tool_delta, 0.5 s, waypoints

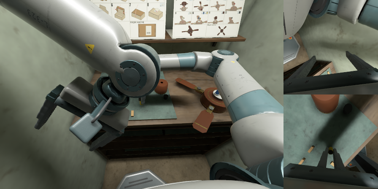R -1 504 420, 0 100 0, 53 0 -85, 20. L -188 272 108, -70 70 -12, -71 -68 16, 128. Base. Camera 562, 0 73 68, 100 0 0

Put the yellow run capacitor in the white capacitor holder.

R622550432499500515480 L500500500 B500500500
